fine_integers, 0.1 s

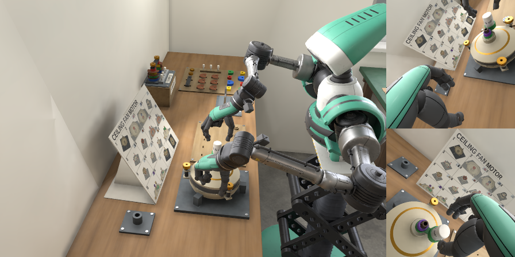R 463 149 205, 0 0 -100, 100 1 0, 52, tips 15 13 124, 24 80 125, 6 80 125, -10 40 66, -21 39 60. L 464 432 219, 0 0 -100, -70 71 0, 52, tips 15 -13 124, 24 -80 125, 6 -80 125, -10 -40 66, -21 -39 60. Base. Camera 456 1283 926, 7 -85 -52, -99 -10 3
46278,14944,20529,-22128,-22292,-76,5198,1524,1309,12422,2357,7980,12547,604,8033,12500,-969,4019,6632,-2143,3888,5957,46369,43234,21921,11859,-29055,-58,5205,1534,-1307,12423,2355,-7981,12546,590,-8042,12494,-989,-4046,6619,-2141,-3935,5982,0,0,0

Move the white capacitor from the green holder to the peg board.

46179,14367,18184,-22125,-22285,-56,5193,1536,1282,12422,2365,7914,12556,599,7975,12518,-973,4026,6596,-2116,3892,5945,46391,43181,21945,11864,-29053,-68,5201,1547,-1280,12423,2366,-7916,12555,586,-7974,12514,-1070,-4043,6622,-2147,-3959,5996,3,-4,-3
